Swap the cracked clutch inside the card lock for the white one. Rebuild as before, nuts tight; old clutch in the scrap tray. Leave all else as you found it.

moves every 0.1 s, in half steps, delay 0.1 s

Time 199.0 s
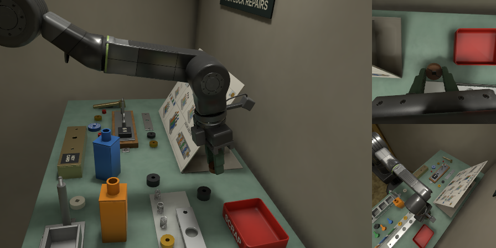C527 R531603390522597507529500404032e430526385

R571518408501540493500
R561512420500536494500
R547510438500528494500
R525504466498514496500
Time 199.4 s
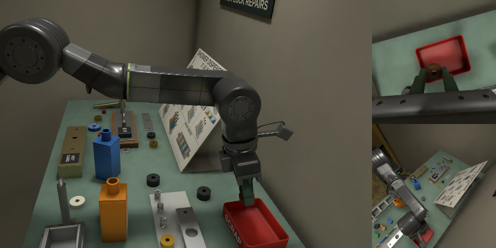C527 R544607374526597502504501400032e438536379

hold
hold
hold
hold
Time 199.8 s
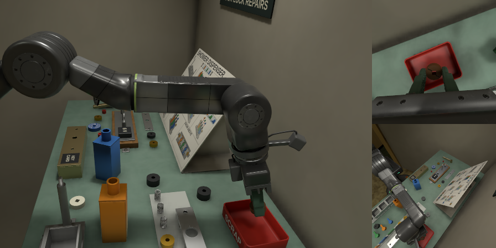C527 R548608369528596499498500400032e440540378

hold
R497498503
R497498503500502500500
hold
hold
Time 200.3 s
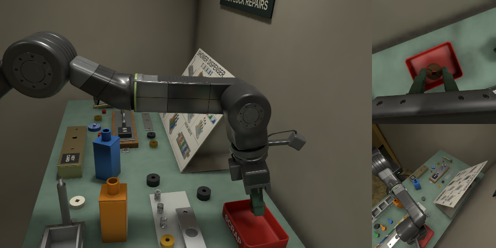C527 R548608370527596499497500400032e440540378

hold
R499522501
R500546503
R500558503
R499552501
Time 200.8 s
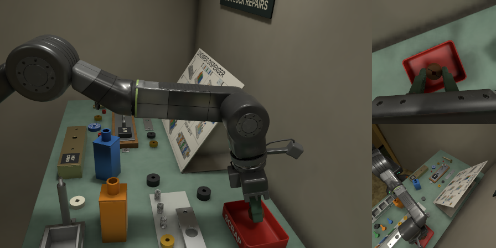C527 R548614370527596499497500400032e441542378

R497540500
R497528500
R497514500
hold
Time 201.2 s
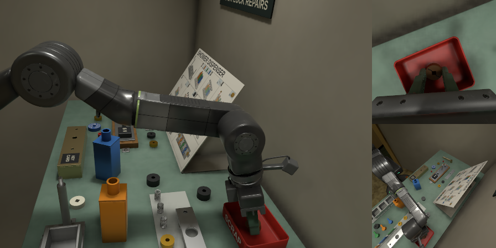C527 R548622370527596499497500400032e442544379

hold
hold
hold
R496500499
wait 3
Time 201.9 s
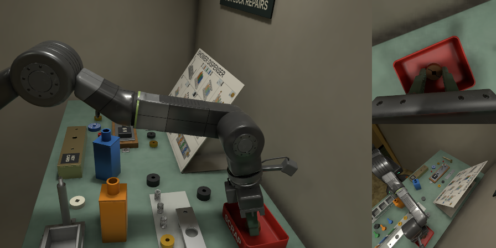C527 R548623370528596499497500400032e442544378

R499500501500500500515
hold
hold
hold
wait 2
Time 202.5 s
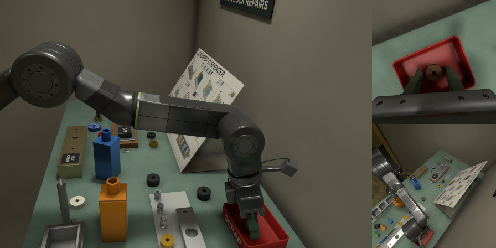C527 R548623370527596499497500400047e442545378

hold
hold
R497476500
R493456502
R470450516501506501500
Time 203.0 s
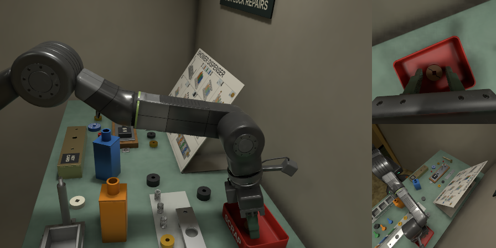C527 R548620370527596499497500400047e441542378

R441458533500512506500
R413470546499516507500
R397482553500520508500
R387492549502524510500
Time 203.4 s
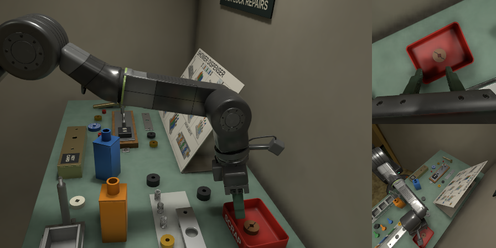C527 R537613376524597498490500401047e434531382

R384496544502524510500
R382498537502524510500
R381498531502524510500
R378500523502524510500
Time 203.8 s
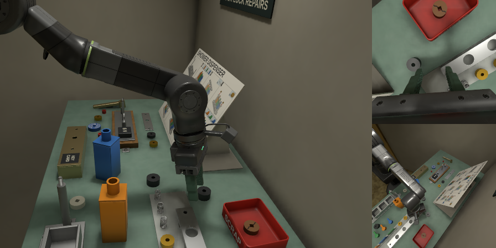C527 R510612386517598495470500405047e416511387

R376502516505524510500
R377502509505522510500
R378502501505522510500
R378502493505524510500
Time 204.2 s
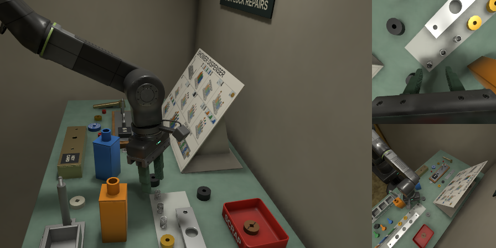C527 R484613389510599496454500411047e401500386

R377500487505524510500
R381498480505522510500
R388498478506520508500
R405498477505518507500
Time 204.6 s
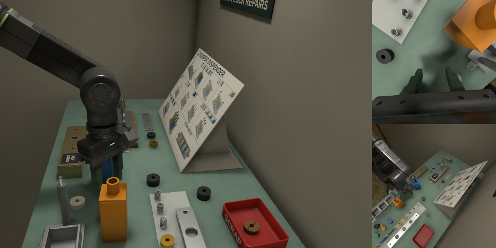C527 R461613386504600498441500419047e390494383

R427498480503514505500
R461498487
R486498495501502501500
hold
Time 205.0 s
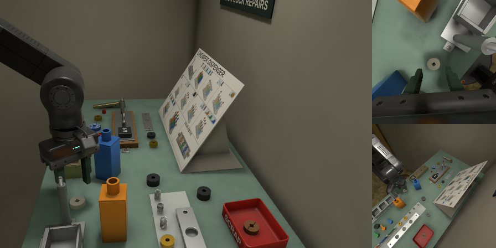C527 R446613382500600500434500425047e380490380

R500500500
hold
hold
hold
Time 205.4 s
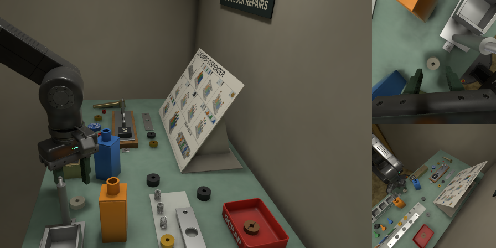C527 R446613382500600501434500425047e380489380

R500500500
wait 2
R500498500
hold
R500510500
R499528501
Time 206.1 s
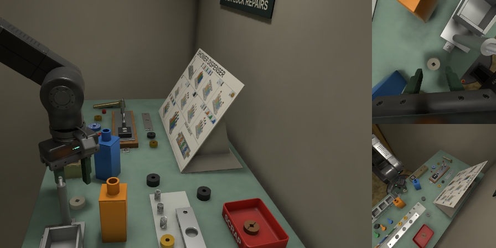C527 R446613382500600501434500425047e380490380

R499540501
R499542501
R500536500
R499528499
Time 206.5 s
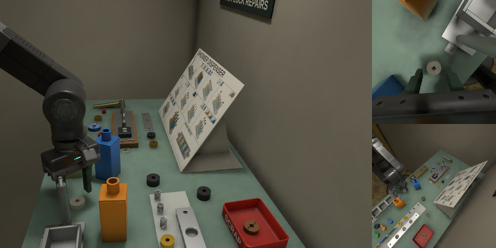C527 R446621383500600501434500425047e387493382

R499516499500500500460
R497506500500500500460
R499500501500500500460
hold
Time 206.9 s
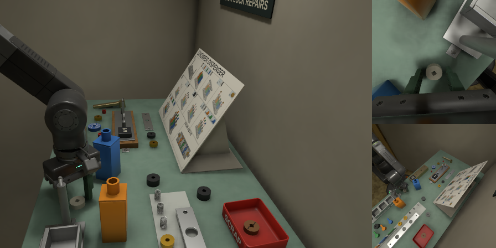C527 R447625383500600501434500425047e389493382

R499500499500500500465
hold
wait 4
R499474501
R499446501
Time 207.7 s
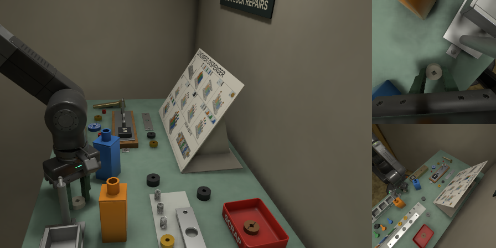C527 R446625383500600501434500425032e389493382

R499416507
R501396514500498500500
R500386530500496500500
R501388547500494500500
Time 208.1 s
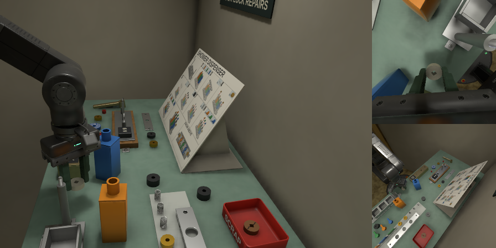C527 R447609384500600500434500425032e378489380

R503402569500492500500
R505420590500490500500
R508448609500488500500
R510470618500486500500
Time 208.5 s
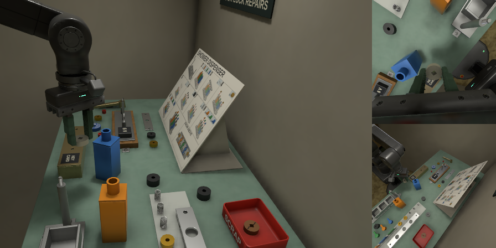C527 R447588398500600500438500421032e368486380

R509492623501484501500
R507504624503484500500
R507516624503484500500
R509522623501484499500
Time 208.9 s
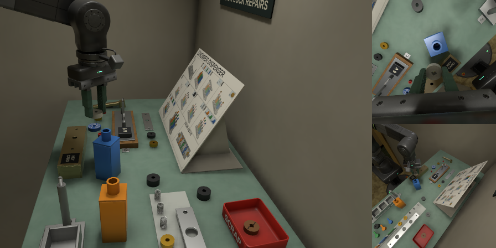C527 R449584424500600500447500415032e372488389

R509528623500486500500
R507528621500486500500
R508528620503486500500
R508528620503484500500
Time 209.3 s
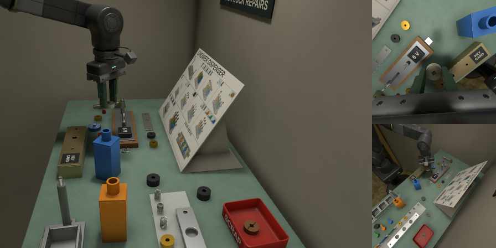C527 R451589451500600499457499410032e380495404

R508524620503484500500
R508518614501486499500
R506510596501488499500
R504504573500490500500
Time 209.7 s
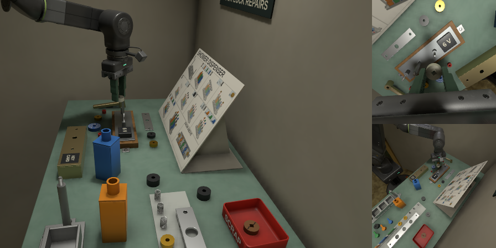C527 R453595476500600500467500405032e386505420

R502498540
R501498511
R500498497503500500500
R498498496
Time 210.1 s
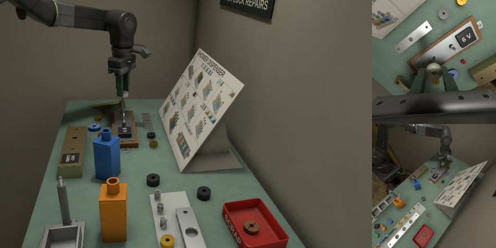C527 R453595487500600499472499404032e388510427

hold
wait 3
R498496496
hold
hold
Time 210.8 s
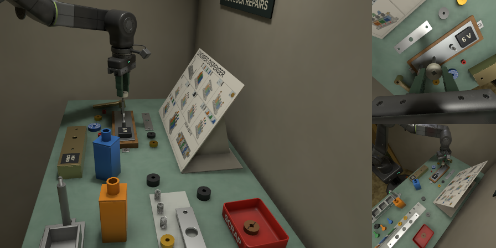C527 R453595487500600500472500404032e388510426

hold
R500506497
R499514499
R499518499
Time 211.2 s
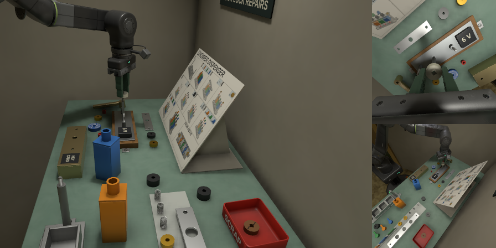C527 R453596486500600500472500404032e388510426

R497518497
R498520496
R498520496
R499514499
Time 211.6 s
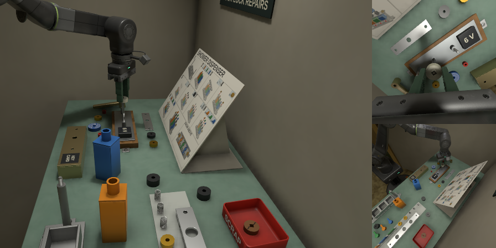C527 R453601486500600500472500404032e389511427

hold
hold
hold
R500520497
R500546497
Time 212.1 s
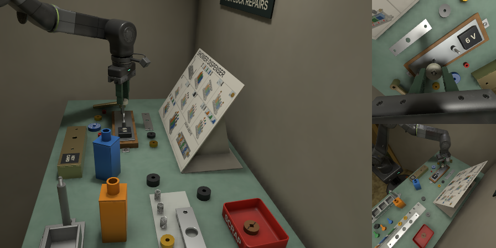C527 R453602487500600500472500404032e389511428

R500562497
R499560499
R499548499
R499536499
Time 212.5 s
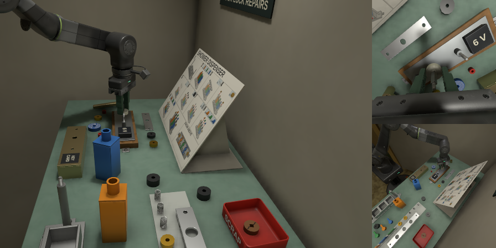C527 R453615487500600500472500404032e392516431

R500516497
R500504497
hold
hold
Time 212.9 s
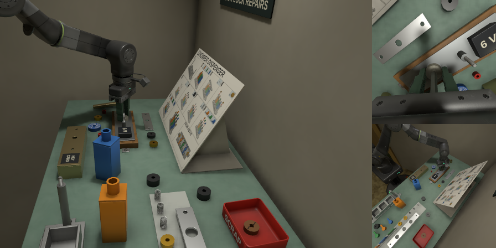C527 R453619487500600500472500404032e392517432

R500500497500500500515
hold
hold
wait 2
R497496497
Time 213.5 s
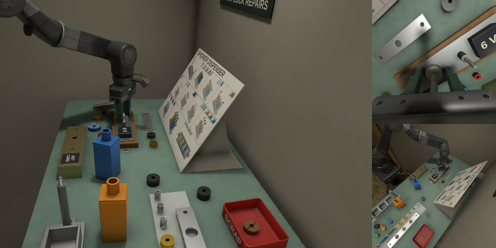C527 R453619486500600500472500404047e392517432

hold
hold
R499498499
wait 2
R499476499
R499450499
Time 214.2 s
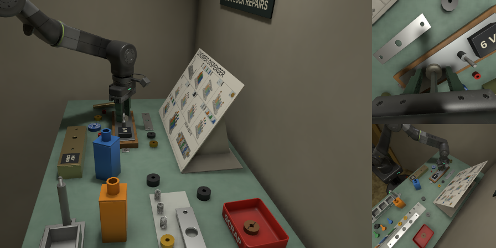C527 R453619487500600500472500404047e392517432

R500422497
R497406497500500500509
R488410492500494500500
R474430487500484500500
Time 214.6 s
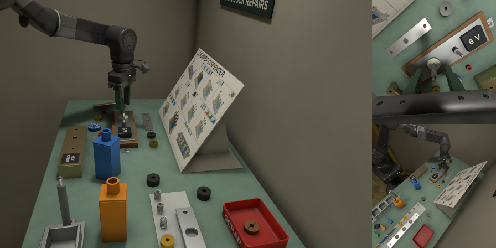C527 R453604487500600500472500404047e389512428

R446476476500468500500
R422522468500452500500
R416554465500448500500
R424568468500452500500
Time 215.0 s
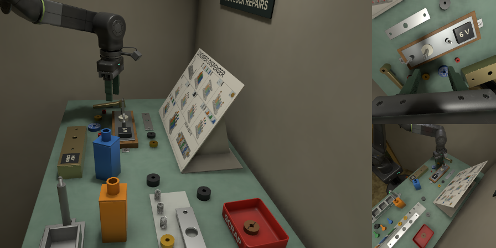C527 R443599482500600500494500400056e382504422

R442566475500464500500
R459552483500476500500
R480530490500488500500
hold
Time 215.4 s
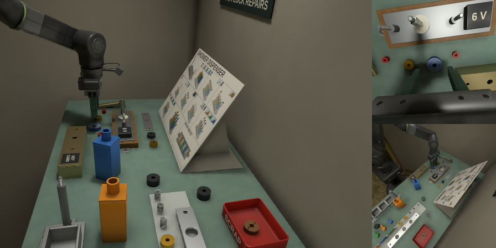C527 R430612477500600500521500402056e377502421

hold
R499498499
R499502499
R499518499
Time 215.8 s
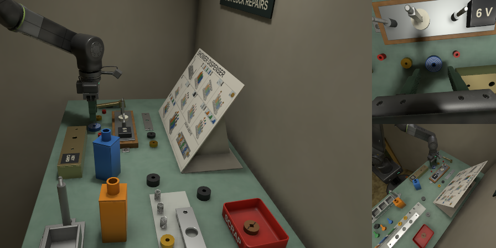C527 R430614477500600500523500403056e377502422

R499534499
R499542499
R499540499
R499532499
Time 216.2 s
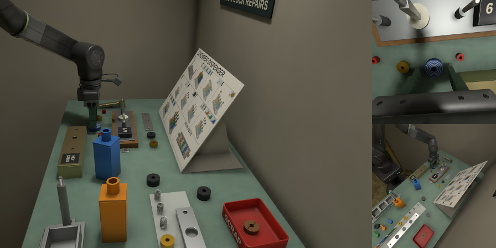C527 R429621477500600500523500403056e378504424

R499522499500498500460
R500510497500498500460
R500502497500500500460
hold
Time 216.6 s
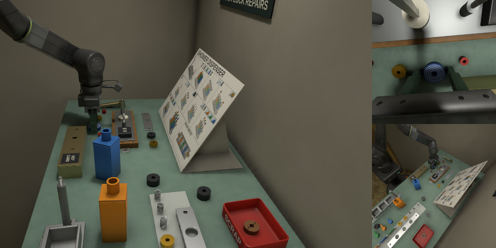C527 R430625477500600500524500403056e380507427

R499498499501500499460
R499498499501500499490
R499498499500500500490
R499498499500500500490
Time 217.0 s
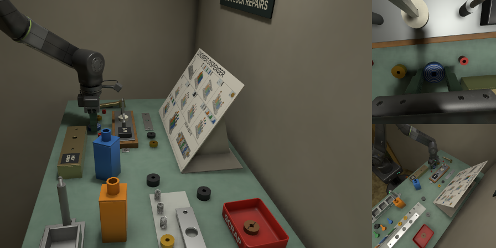C527 R430625477500600500523500403042e380506427

hold
hold
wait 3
R500476497
R501452499
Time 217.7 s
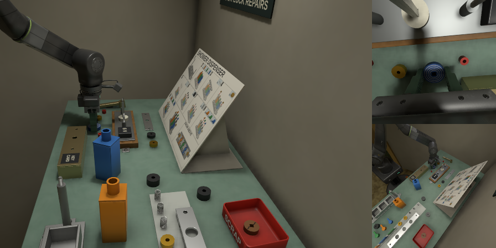C527 R429625477500600500523500403042e380507427

R507428501
R517414505
R535404512
R552406520
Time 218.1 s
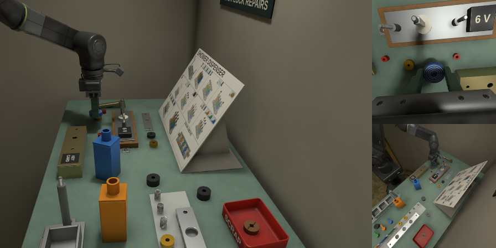C527 R432609478500600500523500403042e377502422

R569424524
R578448529
R572478527
R556500521
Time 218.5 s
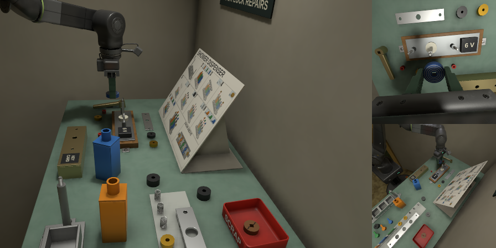C527 R447595484500600500523500403042e383505423

R532504509
hold
hold
hold
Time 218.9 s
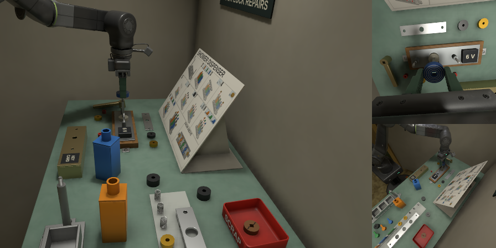C527 R453596486500600500523500403042e388510426

R499506499500504500500
R499514499501508501500
R499518499
R500518497500502500500
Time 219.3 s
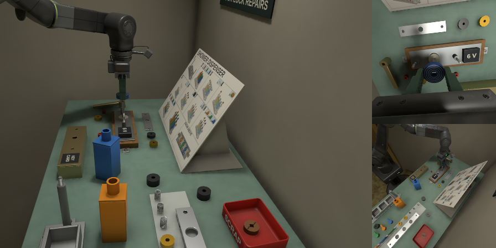C527 R453598487500600500520500402042e388510427

R500520497
R497520497
R497512497
hold
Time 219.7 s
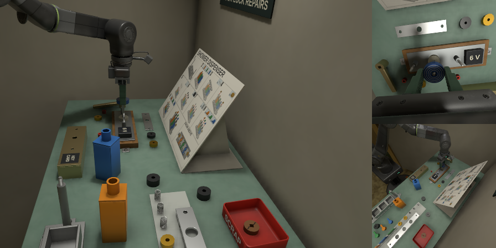C527 R453602487500600500520500402042e389511428

hold
R500518497
R499540499
R499550499
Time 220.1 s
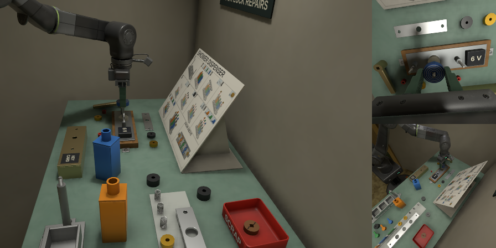C527 R453605487500600500520500402042e389512428

R499548499
R499538499
R497530497
R497514497
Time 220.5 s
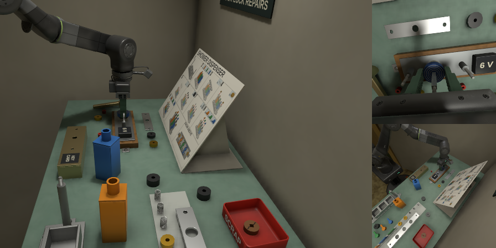C527 R453615487500600500520500402042e391515431

hold
hold
R499500499500500500514
hold
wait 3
